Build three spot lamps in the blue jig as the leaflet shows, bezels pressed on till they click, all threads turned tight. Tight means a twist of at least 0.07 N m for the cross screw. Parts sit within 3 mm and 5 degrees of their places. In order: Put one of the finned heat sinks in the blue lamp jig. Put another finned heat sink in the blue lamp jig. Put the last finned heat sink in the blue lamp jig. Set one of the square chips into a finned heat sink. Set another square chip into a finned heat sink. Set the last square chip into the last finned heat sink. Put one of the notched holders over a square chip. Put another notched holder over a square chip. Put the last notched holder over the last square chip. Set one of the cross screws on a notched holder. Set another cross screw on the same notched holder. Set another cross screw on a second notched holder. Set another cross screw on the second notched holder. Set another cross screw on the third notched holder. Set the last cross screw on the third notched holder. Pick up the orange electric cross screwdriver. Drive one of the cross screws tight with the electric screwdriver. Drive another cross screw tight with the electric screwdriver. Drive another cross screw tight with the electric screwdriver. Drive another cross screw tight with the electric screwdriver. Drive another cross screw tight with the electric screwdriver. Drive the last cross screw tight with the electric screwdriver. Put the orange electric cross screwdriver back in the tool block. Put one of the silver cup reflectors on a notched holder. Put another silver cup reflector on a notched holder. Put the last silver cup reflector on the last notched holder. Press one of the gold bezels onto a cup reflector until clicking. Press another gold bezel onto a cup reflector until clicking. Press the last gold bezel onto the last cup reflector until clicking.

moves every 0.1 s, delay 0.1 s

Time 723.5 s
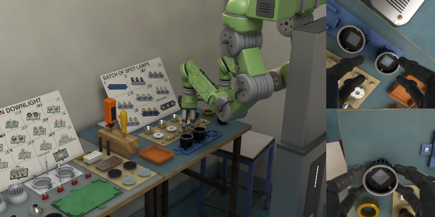C523 R575734785500600500433500426043t518470647i518529647m482529647r482471647e625668727 L528719719500600500486500401056t518536646i518464646m482465646r482536647e563669652

Rt500514495i500479493m500479493r500520493
R500494499i500481494m500481494
R499488497500501500500
R495482488500507500500t500512497r500518495
R489480476500515500500
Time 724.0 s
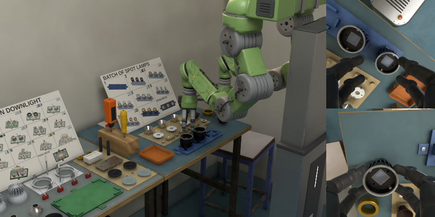C523 R575731785500600500431500427041t519472646i518528646m482528646r482472646e625667727 L528719719500600500486500401056t518536646i518464646m482465646r482536647e563669652

R483483463500523500500
R479489453500529500500
R476493449500531500500
R477496450499530500500
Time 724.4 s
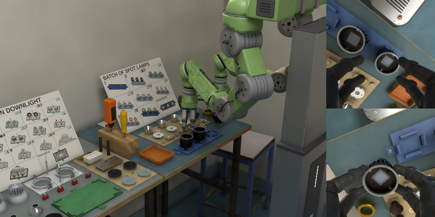C523 R566724768500600501410501457040t519472646i518528646m482528646r482472646e628667722 L528719719500600500486500401056t518536646i518464646m482465646r482536647e563669652

R480499457499526501500
R485502467499521501500
R491504481499512501500
R497505492499505500500
